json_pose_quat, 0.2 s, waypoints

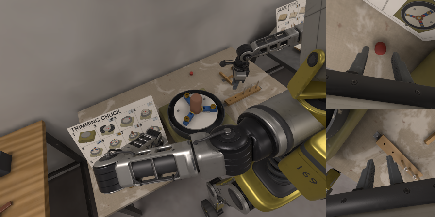R 418 -172 173, 0 1 -100, 84 -54 0, 25. L 299 356 45, 0 0 -100, 27 -96 0, 46. Base. Camera -45 385 895, 57 -16 -80, -42 -90 -12
{"right": {"position": [0.418, -0.172, 0.173], "rotation": [0.003, -0.877, -0.481, -0.002], "gripper": 0.025}, "left": {"position": [0.299, 0.356, 0.045], "rotation": [0.000, 0.991, 0.134, 0.002], "gripper": 0.046}, "base": [0.000, 0.000, 0.000]}

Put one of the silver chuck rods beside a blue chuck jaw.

{"right": {"position": [0.426, -0.261, 0.125], "rotation": [0.000, -0.881, -0.473, -0.001]}, "left": {"position": [0.298, 0.356, 0.045], "rotation": [-0.001, 0.992, 0.128, 0.001]}}
